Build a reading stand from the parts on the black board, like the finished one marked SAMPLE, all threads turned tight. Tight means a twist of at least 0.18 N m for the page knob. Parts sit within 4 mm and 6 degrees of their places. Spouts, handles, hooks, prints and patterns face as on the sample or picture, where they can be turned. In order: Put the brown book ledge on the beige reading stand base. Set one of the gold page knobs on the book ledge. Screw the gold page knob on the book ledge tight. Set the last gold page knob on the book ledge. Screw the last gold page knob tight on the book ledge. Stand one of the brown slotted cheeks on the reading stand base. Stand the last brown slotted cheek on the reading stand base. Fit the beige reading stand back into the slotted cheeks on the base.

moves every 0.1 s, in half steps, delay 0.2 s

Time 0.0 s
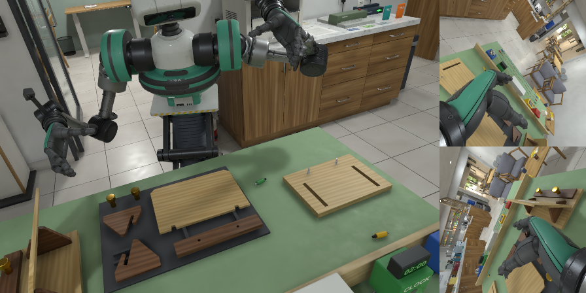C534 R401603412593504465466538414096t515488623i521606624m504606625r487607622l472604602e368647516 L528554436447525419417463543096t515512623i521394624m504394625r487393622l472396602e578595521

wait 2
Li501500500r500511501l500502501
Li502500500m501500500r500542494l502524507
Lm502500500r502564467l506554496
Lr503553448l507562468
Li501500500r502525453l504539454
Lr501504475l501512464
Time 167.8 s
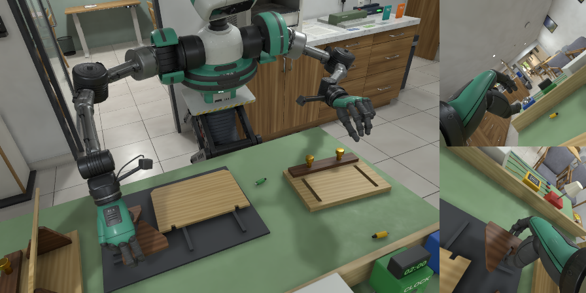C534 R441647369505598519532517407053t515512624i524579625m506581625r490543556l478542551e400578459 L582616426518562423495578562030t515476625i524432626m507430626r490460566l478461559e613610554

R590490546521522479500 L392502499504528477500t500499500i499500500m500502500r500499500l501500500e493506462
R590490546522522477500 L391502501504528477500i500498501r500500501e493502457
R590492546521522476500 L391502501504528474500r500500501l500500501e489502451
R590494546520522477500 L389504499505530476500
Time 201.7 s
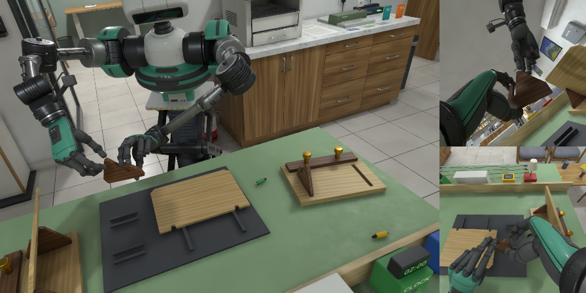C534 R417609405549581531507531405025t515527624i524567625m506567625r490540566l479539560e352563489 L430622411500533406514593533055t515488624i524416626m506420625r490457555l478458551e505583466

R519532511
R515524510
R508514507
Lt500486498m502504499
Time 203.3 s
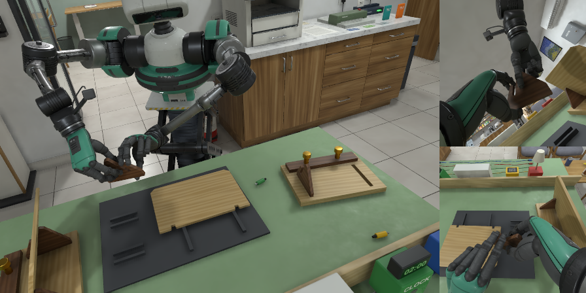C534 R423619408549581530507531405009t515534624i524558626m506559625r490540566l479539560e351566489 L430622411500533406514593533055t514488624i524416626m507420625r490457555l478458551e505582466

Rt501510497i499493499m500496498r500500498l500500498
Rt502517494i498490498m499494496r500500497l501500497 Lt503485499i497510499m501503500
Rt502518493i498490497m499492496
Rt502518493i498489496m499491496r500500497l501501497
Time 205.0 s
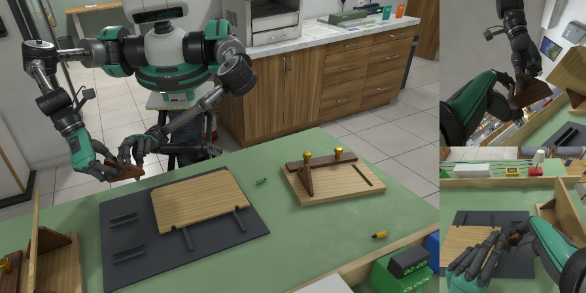C534 R423619408549581530507531405005t515536624i524556626m506556625r490541557l478541552e351565489 L430622411500533406514594533060t515491624i524414626m506418625r490457555l478458551e506584466

Lt500508500i500494500r500501503
Lt500506500i500497500m500493500r500502507l501502506
Lm500498500r500501504l500501503
Li500501499l500500503
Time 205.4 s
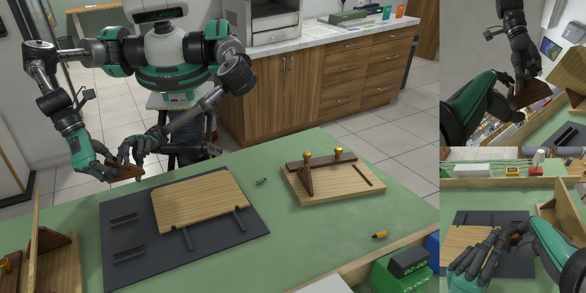C534 R423619408549581530507531405005t515536624i524556626m506556625r490542556l478541551e351565489 L430622411500533406514593533076t515498625i524407626m506408625r490458558l478459553e506584466

Lr500500502l500500502e507512501
hold
Lr500500502e511518502
L499496510r500500502l501500501e515520505
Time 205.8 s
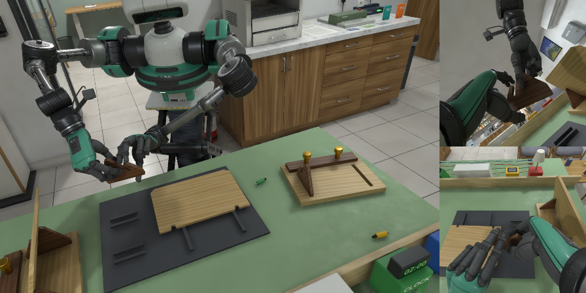C534 R423619408549581530507531405005t515536624i524555626m507556625r489542556l478541551e351565489 L430622411501533406514593533077t515499625i524408625m506408625r490459563l478460557e506584466

L500494524e515516505
Rt503518494 L500486537r500500502e515514505
L499484550r500501501l500501501e517520504
L499482550e515520505
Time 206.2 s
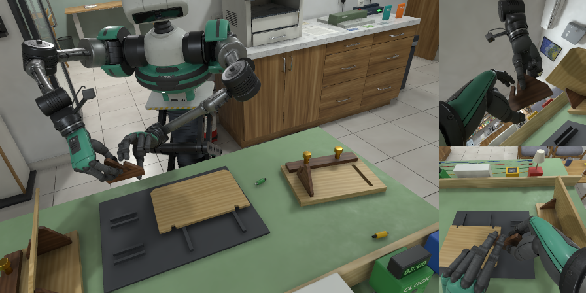C534 R423619408549581530507531405005t515536624i524555626m507556625r489542556l478541551e351565489 L430621414500533406514593533077t515499625i524408625m506408625r490459565l479460559e509588467

L500486540e512522505
L500492524e509520505
L501496511
hold
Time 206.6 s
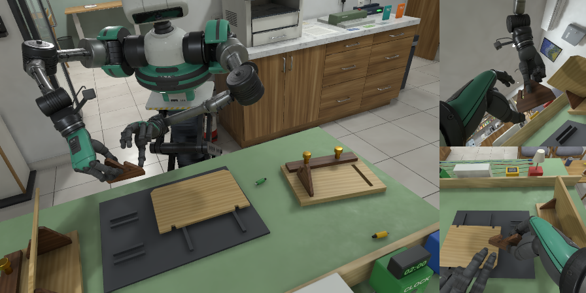C534 R423619408549581530507531405005t515536624i524556626m507556625r489542556l478541551e351565489 L430618424500533406514593533077t515499625i524408625m506408625r490460566l479461559e512592468

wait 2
Ri497489495
R500498500500498500500 L503498500
R493498499494490500500 L518498497503504497500
R484498497487482502500 L541496493508508494500
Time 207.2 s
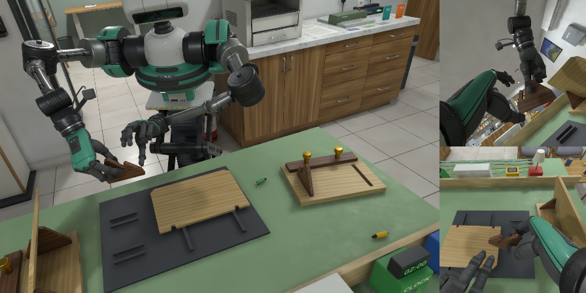C534 R423619408549581531507531405005t515536624i524555625m507556625r489542556l478541551e351565489 L430618424500533406514594532077t515499625i524408625m506408625r490460566l478461560e513593468

R476498495485474503500 L571494488512512489500
R473496495482470503500 L594494483515516486500e618448547
R471498496482468503500 L609494481517518483500e634440571
R470498495480468504500 L615492480520520483500e635448598
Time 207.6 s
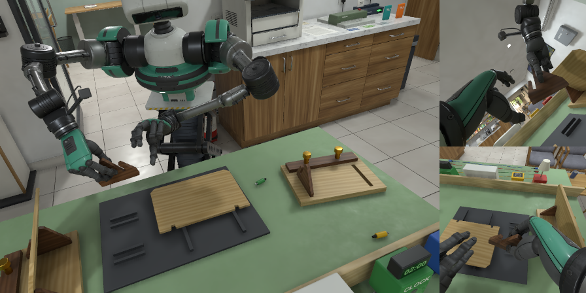C534 R420619408545584530518524405005t515536624i523555625m507556625r489542556l478541551e349567489 L438617423497537407520591536077t515499625i524408625m506408625r490460566l479461560e524590471

R470498495480468504500 L615492480520520483500e628474621
R470496495482468503500 L614492482519520484500e615492636
R469498497482468503500 L611494482519518484500
R470498495482468503500 L601494484517516486500
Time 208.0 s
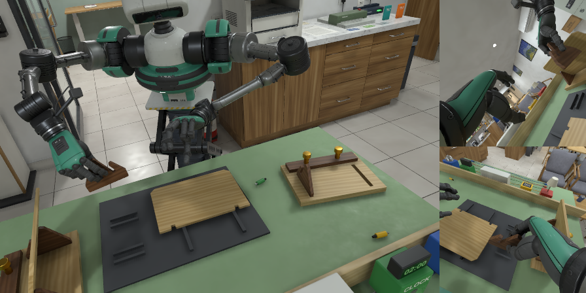C534 R412618406535590527543510410005t515536624i523555625m507556625r489542556l478541551e347571490 L464616418489552415539581544077t515499625i524408625m506408625r490460566l479461560e552580490

R474498496485472503500 L577494487512514489500
R481500497487478502500 L549496492508510494500
R489500498493488502500 L524498494504504495500
R496498499497496500500 L507500498501502498500
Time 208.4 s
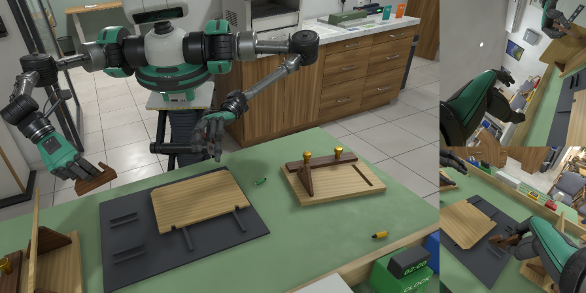C534 R406618405527594522561501421005t515536624i523555625m507556625r489542556l478541551e346575490 L483615415485561422551572547077t515499625i524408625m506408625r490460566l479461560e566581514

R500498500
hold
hold
hold
B500501502
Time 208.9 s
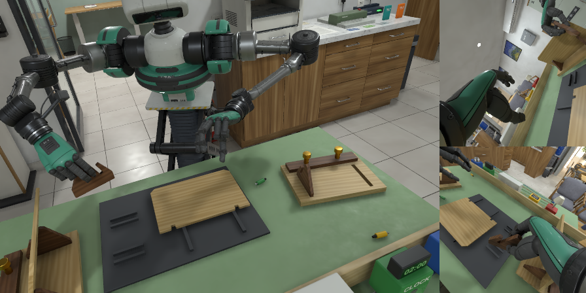C534 R405618405526594521564499423005t515536624i523555625m507556625r489542556l478541551e346576490 L485615415485562423552571547077t515499625i524408625m506408625r490460566l479461560e567582517

B501502509
B503504518
B505507528
B507510537
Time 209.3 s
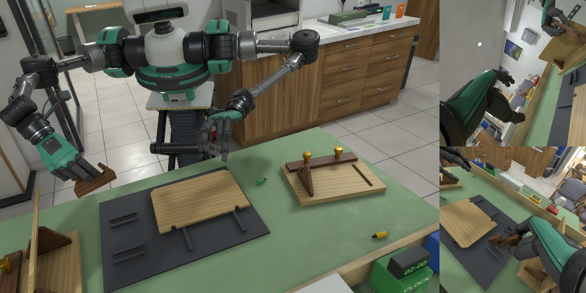C534 R408618404526594521565499424005t515536624i523555625m507556625r489542556l478541551e347576489 L487615415486562423551571548077t515499625i524408625m506408625r490460566l479461560e568582518

B508513546
B509515554
B509517561
B510518568
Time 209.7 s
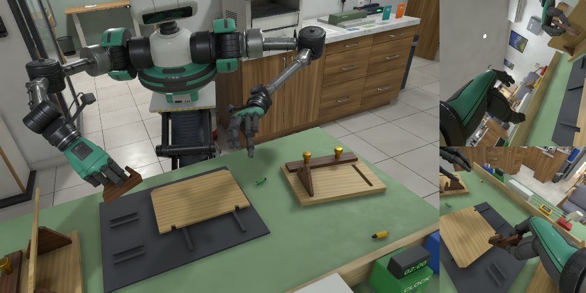C534 R431618397524594524573499432005t515536624i523555625m507556625r489542556l478541551e358576476 L509616418495562422545571554077t515499625i524408625m506408625r490460566l479461560e576582528

B511519573
B512520577
B512522580
B513523582
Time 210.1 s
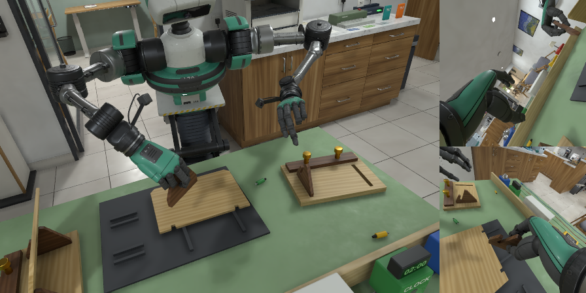C534 R467618393519594528584499446005t515536624i523555625m507556625r489542556l478541551e384576456 L539615427509562422535571561077t515499625i524408625m506408625r490460566l479461560e587582550

B513523583
B513522583
Rt504518493i498489496m499493497 B512522581
B512521578
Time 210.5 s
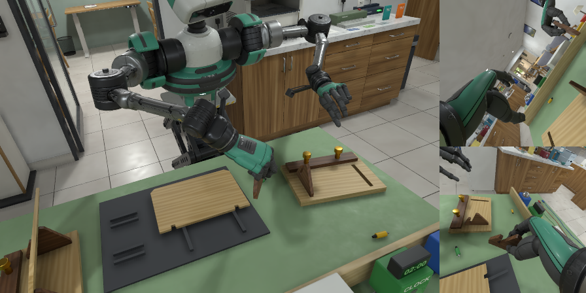C534 R522618399510594532596499471005t515536624i523555625m507556625r489542556l478541551e420576439 L583616451530562427517571568077t515499625i524408625m506408625r490460566l479461560e594582578

B511520574
B510518569
B510517563
B509515556
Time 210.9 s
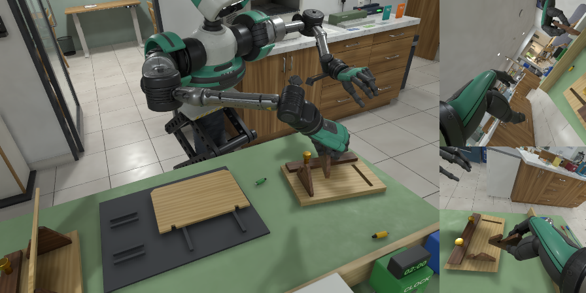C534 R565618415503594534600499493005t515536624i524556626m506556625r489542556l478541551e457576431 L612616480545562436502571570077t515499625i524408625m506408625r490460566l479461560e595582607

B508513548
B506510540
B505508531
B504506521
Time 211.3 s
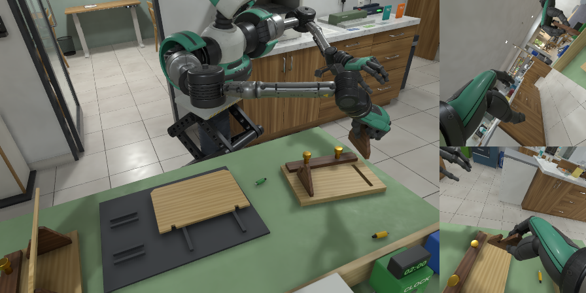C534 R592618432497594534600500509005t515536624i524556626m506556625r489542556l478541551e485576431 L629616503555562444490571569077t515499625i524408625m506408625r490460566l479461560e591582628

B502503511
hold
hold
hold
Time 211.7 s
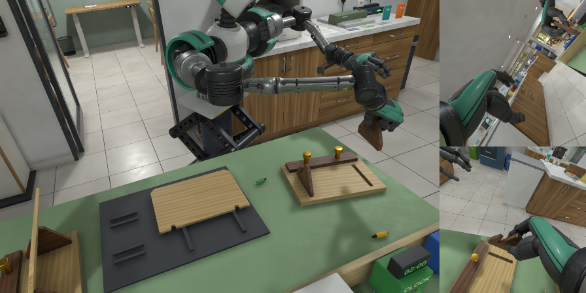C534 R601618439495594533599500515005t515536624i524556626m506556625r489542556l478541551e497576432 L634616512558562447487571569077t515499625i524408625m506408625r490460566l479461560e588582636

hold
hold
R503516500499500504500
R504536501498500509500
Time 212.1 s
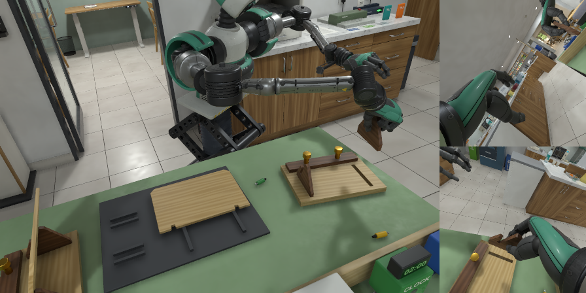C534 R600618439496594533599499515005t515536624i524556626m506556625r489542556l478541551e496576432 L633616512558562447487571569077t515499625i524408625m506408625r490460566l479461560e588582636

R508562499498500514500
R511580499496500517500
R511582502496500517500
R510572501497500513500e540522524
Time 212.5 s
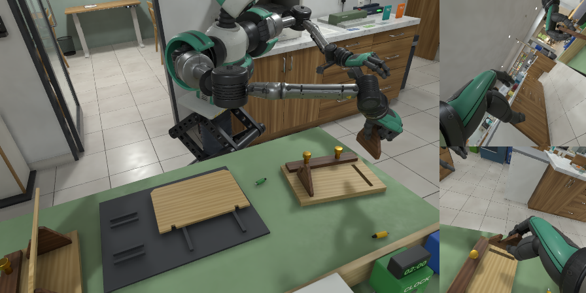C534 R602628439489594532599507515005t515536624i524556626m506556625r489542556l478541551e500578434 L633615512558562447487571569077t515499625i524408625m506408625r490460566l479461560e588582636

R506560500498500509500
R503548500
R500538500499500502500t503517494i497488495
R500528500
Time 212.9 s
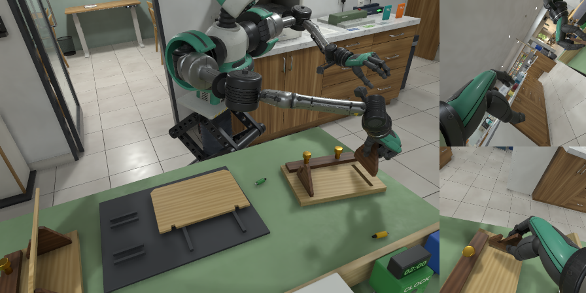C534 R603643439480593531598516515005t515536624i524556626m506556625r489542556l478541551e509584439 L633615512558562447487571569077t515499625i524408625m506408625r490460566l479461560e588582636

R500516500
hold
hold
hold
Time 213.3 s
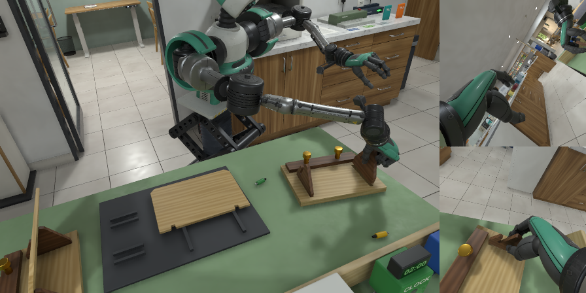C534 R603648439480593531598516515005t515536624i523556625m506556625r489542556l478541551e510587440 L633616512558562447487571569077t515499625i524408625m506408625r490460566l479461560e588582636

R497504500
R497510500500498500500
R497510500
R500506500
R502504501
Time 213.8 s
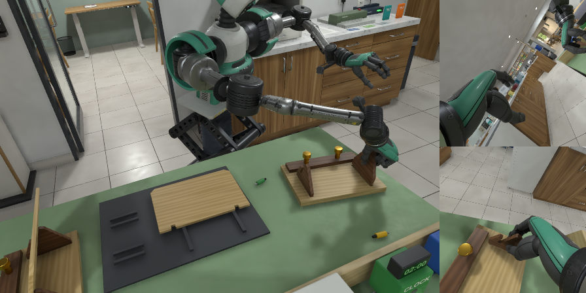C534 R603649439480593530598516515005t515536624i523556625m506556625r489542556l478541551e510588440 L633616512558562447487571569077t515499625i524408625m506408625r490460566l479461560e588582636

R503502503
R502502501501500496500
R497502500501500493500
R491504498502500486500
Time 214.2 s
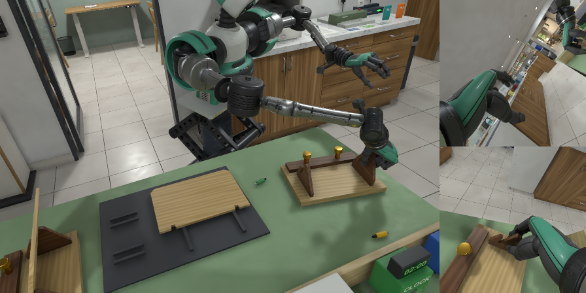C534 R603650439480593530597516515005t515536624i523556625m506556625r489542556l478541551e510588440 L633616512558562447487571569077t515499625i524408625m506408625r490460566l479461560e588582636

R487504497504500480500
R487504497503500484500
hold
hold
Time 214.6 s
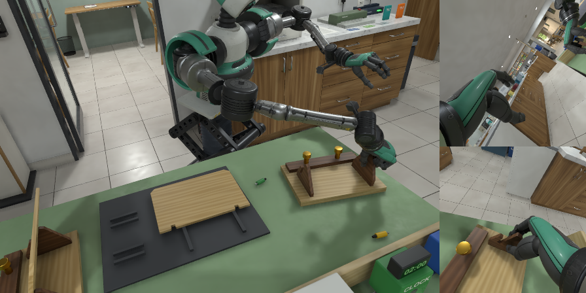C534 R602650439489594532599506516005t515536624i523556625m506556625r489542556l478541551e504590436 L633615512558562447487571569077t515499625i524408625m506408625r490460566l479461560e588582636

hold
R496506499500500494500t503521492i498486494m500492496
R493508499502500489500t504532484i496480490m499486492
R492512501502500489500t505536481i495478489m499484491
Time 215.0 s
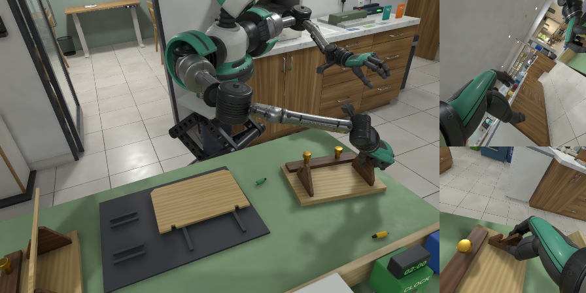C534 R602651439492594532599503516005t515536624i523556625m506556625r489542556l478541551e502590435 L633616512558562447487571569077t515499625i524408625m506408625r490460566l479461560e588582636

R494514500501500493500t505537480m499483491r500501500
R496518502i494478489m500484492
R497520503
R497522503e504502501
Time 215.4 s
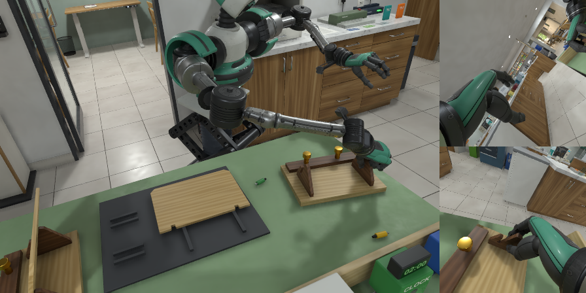C534 R601651439498594533599496515004t515537624i525555625m504556625r489542556l478541551e498592433 L633615512558562447487571569077t515499625i524408625m506408625r490460566l479461560e588582636

R497524503
R499524504
R499526504
hold
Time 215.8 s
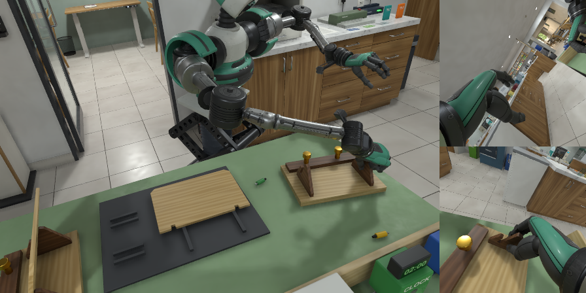C534 R601653439500594533599495515003t515537624i524555625m505556625r490543556l478541551e498592433 L633615512558562447487571569077t515499625i524408625m506408625r490460566l479461560e588581636

Rt505537480i496480491m500482490
hold
hold
R499516502t502520492i500488495m499490495
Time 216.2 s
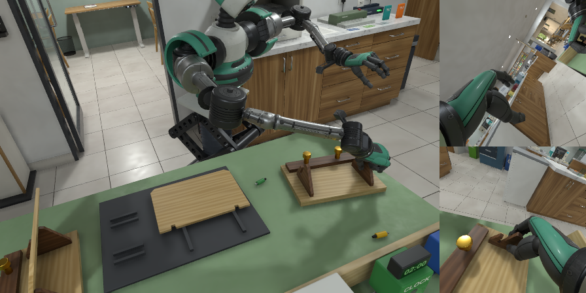C534 R601653439500594533599495515003t515537624i523556625m505556625r490543556l478541551e498593434 L633615512558562447487571569077t515499625i524408625m506408625r490460566l479461560e588581636

R499510502t499500500i502499500m499500500
R499508502500500500500t500499500i501501500m499501500
R499504502t500499500i501502500m499502500
R499498502t500499500i500502500m500502500
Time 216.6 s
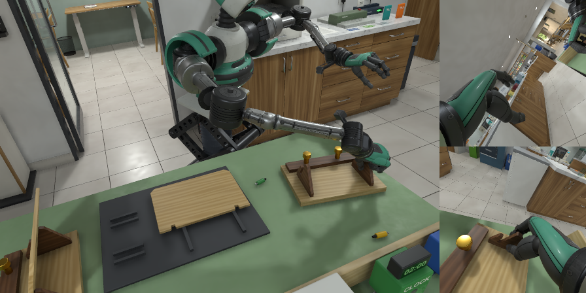C534 R601653439499594533599495515004t516537624i521556626m506556625r490543556l478541551e498593434 L633615512558562447487571569077t515499625i524408625m506408625r490460566l479461560e588582636

R500492500t500498500i500503500m500502500
R500480494t500492500i500508500m500508500r500498503l500499501
R500464487t500493500i501507500m501507500r500499503l501498505
R500448482r500498507l500499504
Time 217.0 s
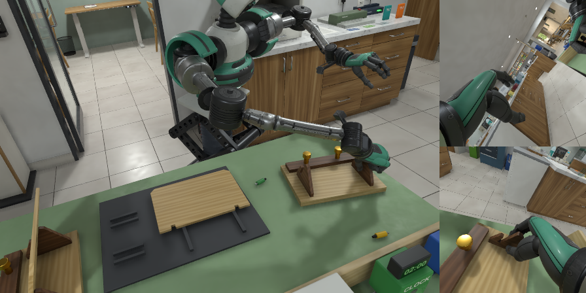C534 R601654439500594533599495515010t515534624i522559626m505559625r490543556l478541551e497593433 L633615512558562447487571569077t515499625i524408625m506408625r490460566l479461560e588582636

R500440479m501502500
R499446483r500500504l500500502
R500458487r500500502
R501478493r500500502e503484500
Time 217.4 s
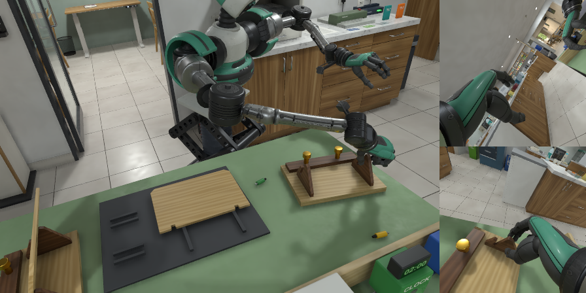C534 R601645436500595533599495515023t515527624i523566626m506566625r490541561l478540555e497589433 L633615512558562447487571569077t515499625i524408625m506408625r490460566l479461560e588582636

Rl501500502
hold
Rr500499501
Rl500500501
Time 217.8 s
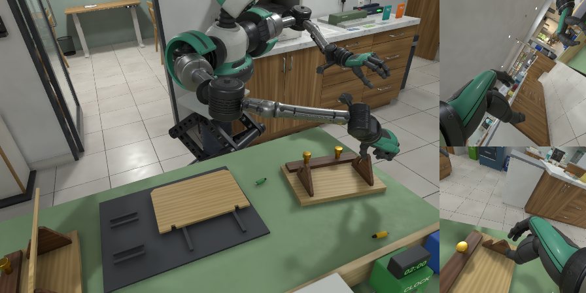C534 R601638434500595533599495515024t515527624i523566626m506566625r490541565l478540557e497586432 L633616512558562447487571569077t515499625i524408625m506408625r490460566l479461560e588582636

hold
Li500499501
Lt500503500i499496501m500498500r500501505l501500501
Rl501499501 Lt500507500i498491500m499493500r499498527l501502514
Lt500511499i498490499m498489500r497473550l499490538
Lt500510499i498493499m498489500r497445550l494458547
Li499495499m499492500r497436529l492438530
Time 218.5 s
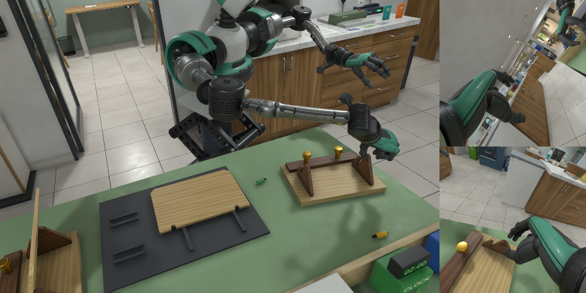C534 R601638434500595533599495515024t515527624i523566626m506566625r490540566l478539559e497586432 L633615512558562447487571569083t515502625i523403626m506405625r491462574l479462563e588582636

Lr500462508l494448507
Lr501483498l499473495
Lr501493498l500490496
R495490503500498500500t500505500i500493499m500495500 L491502498503504497500t500492501i500506501m500506500r500501499l500516504
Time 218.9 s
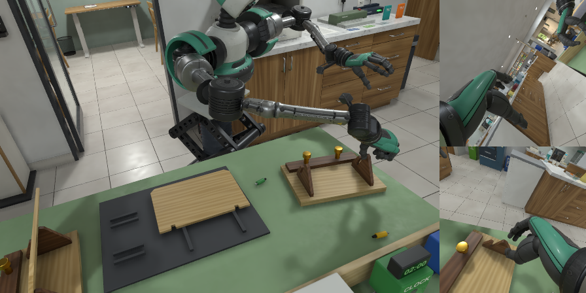C534 R601638434500595533599495515024t515527624i523566626m506566625r490540566l479539560e497586432 L633616512558562447487571569096t515512623i521395624m504394625r487401623l472408608e588582636

R488476508500492503500 L480504493509512492500t500486501i500511501m500511500r500509499l500507503
R478460513499482504500i500494500m500495500 L469508489515518489500t500484501i500511500m500511500r500511500l500506503
R469448521499472504500t500504500i500496500m500495500 L461510487519524484500t500487500i500507499m500512500r500511500l500502501
R461448527499466507500t500504500i500496500m500495500 L456512486520526483500t500487500i500508499m500512500r500512500l501511501
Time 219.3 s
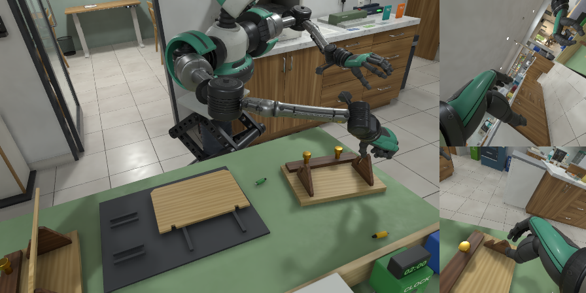C534 R600637434499594533598495517019t515529624i523563625m506564625r490540566l479539560e497585432 L632616511558562447489570570095t515508624i521399626m504396625r488398622l472408608e588582636

R457456529499464507500i500495500m500495500 L456512483520528483500t500486500i500512500m500512500r500512500l501514501
R457470529499464507500t500504500i500495500m500495500 L456512483520528483500t500487500i500512500m500512500r500512500l500511500
R457482529499462507500t500504500i500495500m500495500e502486501 L458512485522526484500t500490500i500512500m500512500r500512500l500511500
R460494528499466507500t500504500i500496500m500495500 L456512483522526484500t500491500i500512500m500512500r500512500l500504500e510486488
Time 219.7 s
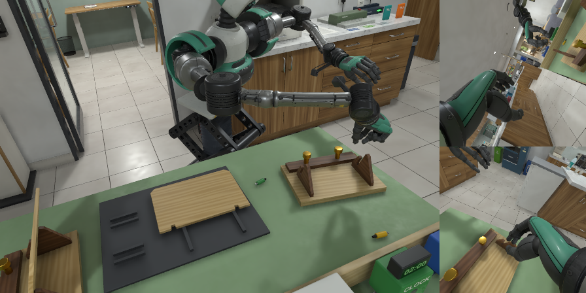C534 R592626439487595529592500540007t515535624i523556625m506557625r490540566l479539560e496581432 L622619508555563445513559580059t515488624i521414625m504414626r488415622l473419609e588581636

R468506525499472507500t500504500 L456510483522528484500t500501500i500505500m500505500r500504500l500500499e513482485
R478512516500482506500t500504500 L456512483520528483500t500497499i500502499m500501499r500504500l500501500
R492506506t499504500 L455510482520528483500t500501500i500502500m500502500r500502500
Rt500509497i499495498m500495498r500501499l500500499 L456512483522526484500t500497500i500505500m500505500r500504500l500504500
